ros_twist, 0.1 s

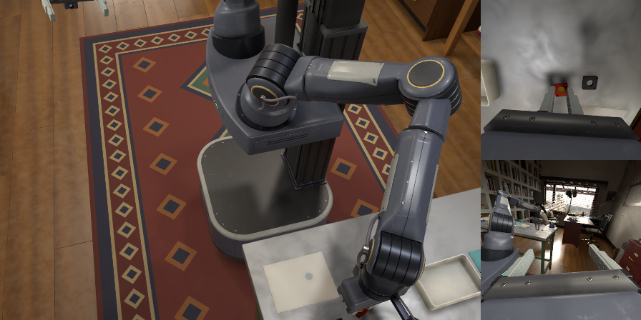R 468 -58 243, -21 97 -7, 95 22 21, 110. L 31 690 17, 0 0 -100, 100 6 0, 22. Camera 324 890 859, -15 -57 -81, -97 25 0

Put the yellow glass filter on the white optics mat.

right_twist: {linear: {x: 0.000, y: 0.000, z: 0.000}, angular: {x: 0.00, y: 0.00, z: 0.00}}
right_gripper: {position: 0.110}
left_twist: {linear: {x: 0.000, y: 0.000, z: 0.000}, angular: {x: 0.00, y: 0.00, z: 0.00}}
left_gripper: {position: 0.019}
